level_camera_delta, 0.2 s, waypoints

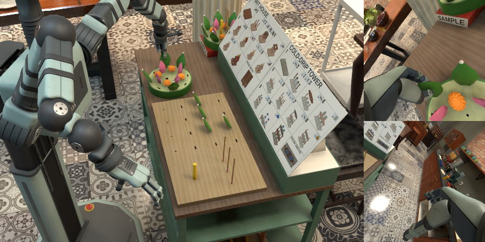R -116 776 589, 0 100 0, 97 0 -24, 81, tips 13 -10 103, 18 89 104, 3 90 105, -11 90 102. L -104 1121 1655, 9 95 -31, 20 -32 -93, 6, tips 13 -29 104, 20 -48 105, 6 -48 105, -8 -34 53. Base. Camera 1214, -1 68 73, 100 2 0

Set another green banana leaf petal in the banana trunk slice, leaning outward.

R500500500 L499503500500500500494t500497499i500501500m500502499r500500501 B500500500
